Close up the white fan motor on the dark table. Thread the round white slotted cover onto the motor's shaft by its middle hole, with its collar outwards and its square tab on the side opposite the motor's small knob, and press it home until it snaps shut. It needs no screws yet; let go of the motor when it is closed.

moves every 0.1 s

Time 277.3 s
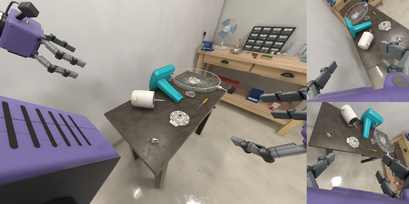C539 R561552294485566574579463549128e617558196 L423529355550566556550531419128e366555276

hold
R499502504499502501500 L503502502500500503500
R498506511496506503500 L508506506499499508500
R496510519493509506500 L514511511498498513500
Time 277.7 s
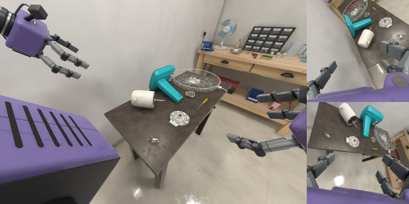C539 R561553298487568572583467546128e617558199 L426531357544571556548534419128e366552277

R495513525492512507500 L519514514498498517500
R494515530490515509500 L523516516498497521500
R493517533489517510500 L525518518498497523500
R492520535488518510500 L526521521496499523500
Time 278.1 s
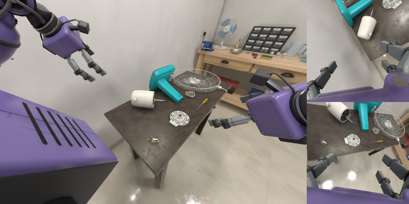C539 R558561311492577563595486529128e613557218 L436538364517583554538545419128e367536287

R490522535486518509500 L525524524494500521500
R488525534485518508500 L524526527491503517500
R486528532484518506500 L523528529487505513500
R484532530483517504500e476490544 L522531532484507509500
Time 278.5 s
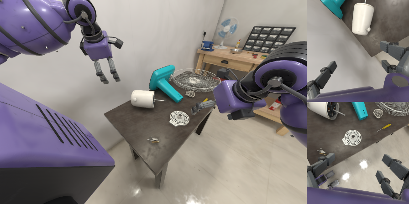C539 R552572326497590544600501503128e604557240 L446550376498592539523538410128e378521306

R483534529483516502500e475486541 L521533534482509506500
R485533529484517502500e471489539 L523534531483509505500
R486531531486519503500e470487537 L527533525488509505500
R488530533488521503500e468490534 L532532516495509505500
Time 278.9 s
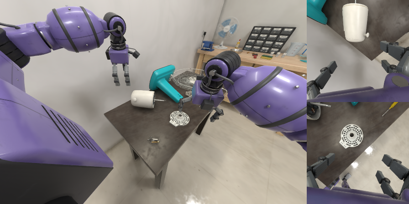C539 R546587339503598521597503475128e591551257 L457565388493598517508518402128e395514323

R489528534491522503500 L536531507500508506500
R490525535492522504500 L539530500506507508500
R491525535493522504500 L543529495510507508500
R492523532494520503500 L541525492512506507500
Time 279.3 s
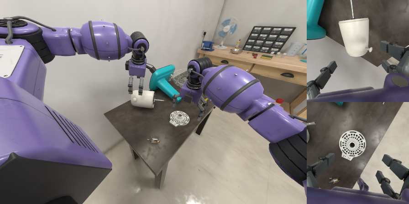C539 R542598354502600506583502444128e573550271 L475579388483595528495527404128e409512332

R493520527495517502500 L535521492510505506500
R494515521497514501500 L527517494508504505500
R496511516499510501500 L520513496506504504500
R498507511500506501500 L512507497
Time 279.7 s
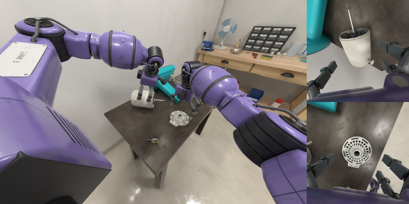C539 R540604362500600500571500430128e557547279 L486585386478589539487537408128e420512337

L505502498501501501500
hold
R500500500 L500500500
R500500500500500500500
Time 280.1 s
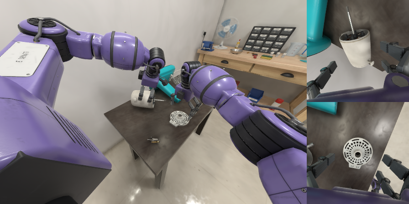C539 R539604363500600500570500429128e555547280 L486586385478589540486538408128e421512338

R500507500 L499506503
R499517501 L496514506
R499524501 L494522510
R500524501 L494528513
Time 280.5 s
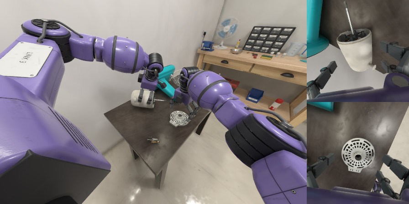C539 R539612363500600500570500429128e554549280 L485593389477589539487537408128e422512338

R501521500 L493531514
R500518500 L493529513e507499502
R499516501 L493524511e507498502
R499516500 L495519509
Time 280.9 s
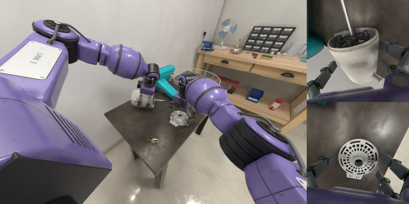C539 R539620363500600500570500429128e551553280 L482605394477589539487537408128e426513340

R501512500 L495517507
R501505500 L497515506
R500500500 L498510504
hold
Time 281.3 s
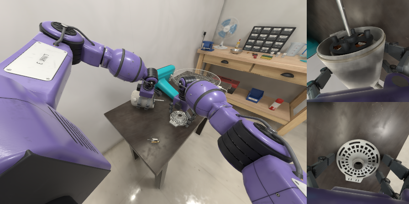C539 R539622363500600500570500429128e551554280 L480610396477589539486537408128e428514340

hold
R500500500500500500484 L500500500500500499460
R500500500 L500500500500500499460
L500500500500500500460
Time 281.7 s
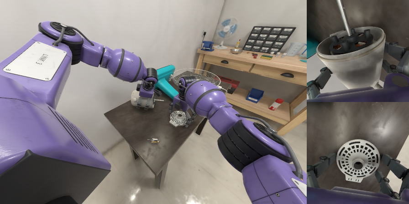C539 R539622363500600500570500429120e551554280 L480610396478589540487537408127e427514340

hold
L500500500500500500460
L499500500500500500490
L500500500500500500490
L500500500500500500490
R500501500500500500496
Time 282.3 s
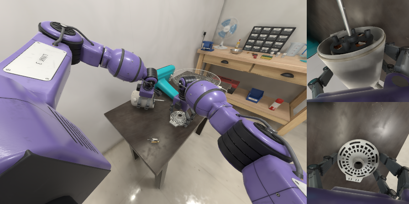C539 R539622363500600500570500429115e551554280 L480610396478589540487538408120e427514340

hold
hold
hold
hold
R500490500 L500489500499501499500
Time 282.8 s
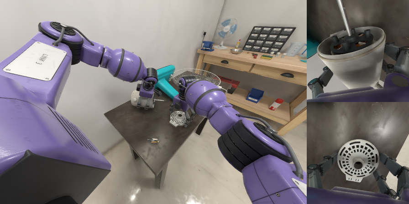C539 R539622363500600500570500429115e551554280 L480610396478589540487538408120e427514340

R500480499500499500500 L500477499497502496500
R499473494500494500500 L503465499497503492500
R497472488500488500500 L506458494496503491500
R497472483500481500500 L511467489494504488500
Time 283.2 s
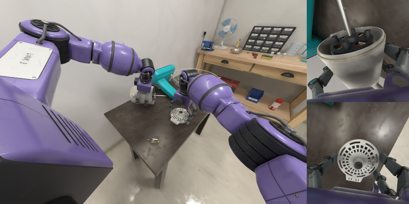C539 R539612361501600500577500436115e557551278 L481599395487593535486533407120e419513337

R497472480499476500500 L515482485492506486500
R497472478499475501500 L516493482492506485500
R496471478499474501500 L517494481492506484500
R496470477499474500500 L517494480492506484500
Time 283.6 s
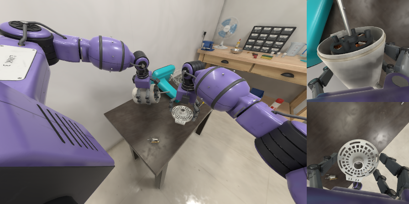C539 R537600352500600501595500468115e569549274 L487596388510597523483524404120e410513333

R495469478499474500500 L517494480491506484500
R496470478499474500500e518478493 L517495480491507483500
R496471478499474501500e519470492 L517495481491507483500
R496472478499474501500e517471491 L516495481491506484500
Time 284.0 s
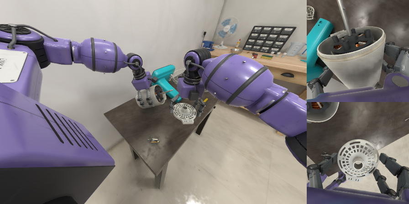C539 R535587343501600501600499507115e577540270 L494596380534594507478516404120e405515330

R496473479499474500500e514472491 L517494480491506484500
R496475480499474500500e510476494 L516494480491506484500
R496476482499474500500e509476493 L516494481491506484500
R497479482499474500500e509475491 L516494481491506484500
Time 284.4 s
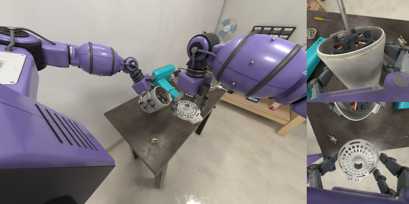C539 R534576334501600501589499546115e583528267 L501595371555583490471508405120e403516329

R497480483499474501500 L517494481491506484500
R497483484499474501500 L517495481491506484500
R497485484499475500500e506487493 L516496481491506484500
R497485485500475500500e506480492 L516495481491506484500e503502503
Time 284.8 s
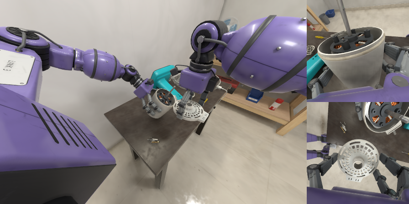C539 R533569327500600500564500576114e586522263 L509595363571565474463503407120e406516331

R497485485500474500500e505484493 L515495480491507485500e519498509
R497485485500474500500 L516496481491507485500e529493513
R498486485499475500500 L515502481491506486500e533496515
R498487486499476500500e504485493 L514505484492505486500e534502515
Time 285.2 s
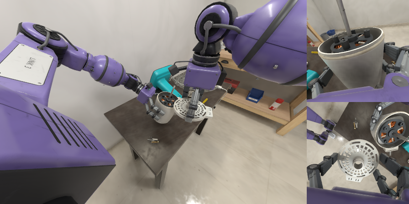C539 R531562321500600500530500595114e588517260 L515595355580543459454500411121e417515337

R497487486500477500500e503481492 L511509486493505488500e533507514
R497488488500480500500 L508509489495504491500e529508511
R498491490499483500500 L506506492497502494500
R499493492499487500500 L504502496498501497500
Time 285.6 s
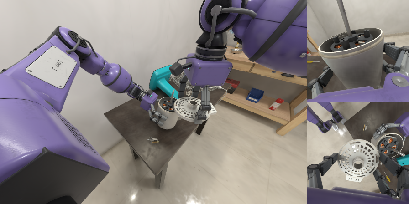C539 R530557316500600500499500600114e589512258 L519600350583528451449500414121e430518342

R499494494500491500500
hold
hold
hold
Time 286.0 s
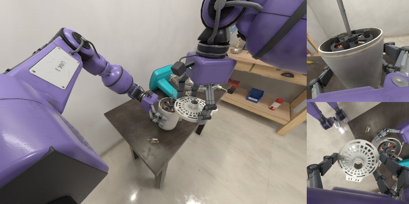C539 R530556315500600500490500600114e590511257 L520600350583527451449499414120e431518342

L499499500500500498500
L500501500499500497500
L500502499499500497500e512502503
L500501499500500497500
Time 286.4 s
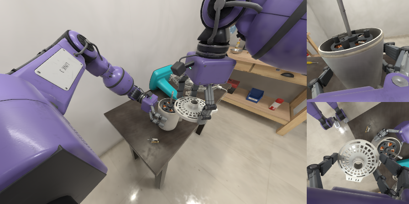C539 R530556315500600500491500600114e590511257 L520602349584524450449500414120e434519343

L500501500500500497500
L500504499499500498510
hold
hold
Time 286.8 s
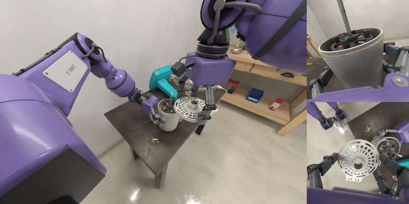C539 R530556315500600500491500600114e590512258 L520603350584520450449501414121e437521344

hold
hold
L499502500
R499500501 L498501501
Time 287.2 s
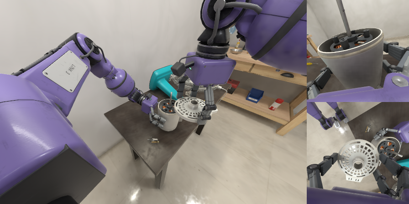C539 R530556315500600500491500600114e590512258 L520603350584520450449501414128e437521344

R496500510 L493497504e500497499
R493500521 L486491508e497494499
R489501531 L480487512e489493497
R487501538 L475484515
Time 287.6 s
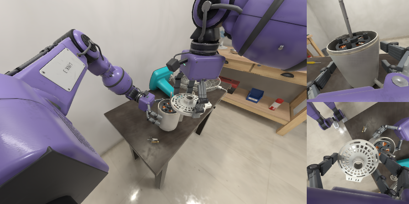C539 R527556323500600499491501600114e584511263 L515600353584521450449501414128e434518343

R486501541 L471480517
R486501541 L470478518
R486501540 L473480516
R488502537 L478482513
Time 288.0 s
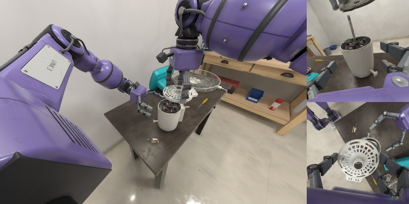C539 R522557341500600498491502600114e568511273 L502591360584521451449501414128e424516340

R490501530 L484486510
R493501521501501499500 L488490506
R497500511 L494495503
R499500503501500500500
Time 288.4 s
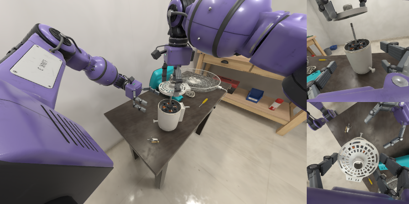C539 R518557350501600499492501600114e557511278 L497586363584521450449501414128e419516338

hold
R501500500
R500501500
R500508501
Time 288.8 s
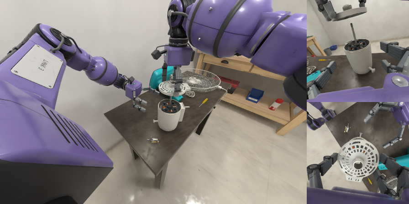C539 R518558350500600499491501600114e558511278 L497586363584521450449501414128e420516338

R501516501 L500499500
R501520501
R500521500 L500500500
R500523500
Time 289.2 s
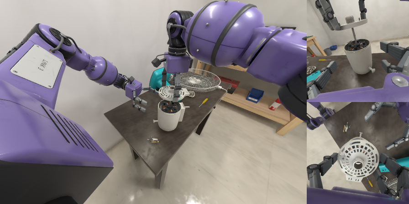C539 R519566350501600499491501600114e559516278 L497586363584521450449501414128e419516338

R500524500
R500525500
R500525500
R500523500
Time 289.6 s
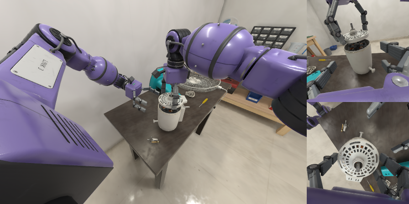C539 R519577350500600499491501600114e561522278 L497586363584521450449501414128e419516338

R500518500
R500510500
hold
hold
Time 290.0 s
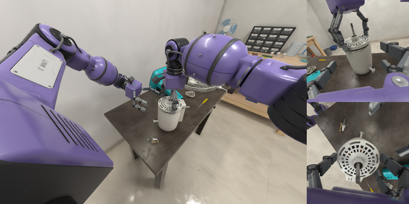C539 R519582350500600499491501600117e561525278 L497586363584521450449501414128e419516338

hold
hold
R500501500
R500503499500500501500
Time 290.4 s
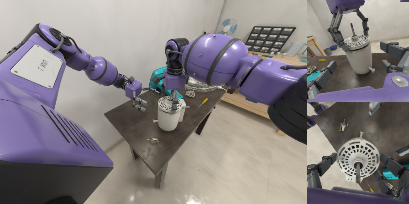C539 R519582350500600499491501600118e561525278 L497586363584521450449501414128e419516338

R500504499
R500503500
R500503500
R500503500
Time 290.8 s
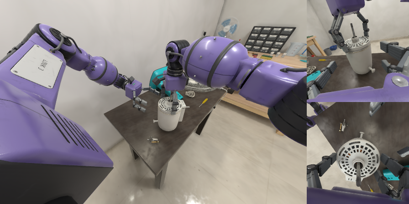C539 R519583350500600499491501600118e562526278 L497586363584521450449501414128e419516338

R500504500
R500504500
R500505500
R500505500500500499500
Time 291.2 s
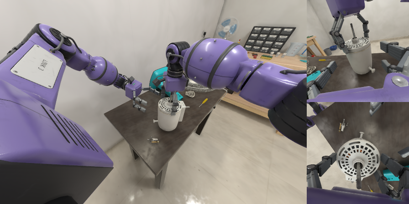C539 R519584350499600500491500600118e562526278 L497586363584521450449501414128e419516338

hold
R500505500499500500490
hold
hold
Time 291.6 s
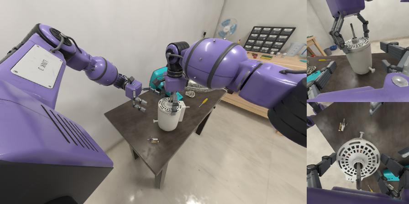C539 R519584351500600500491500600118e562526278 L497586363584521450449501414128e419516338

hold
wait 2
R499502500
R499500500
R499497500500500500500
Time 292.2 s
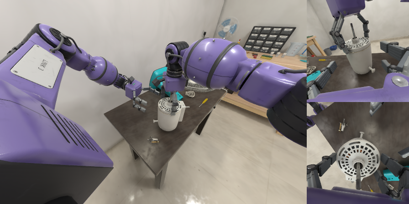C539 R518584350500600499491501600118e562526278 L497586363584521450449501414128e419516338

R500494500
R500495500
hold
hold
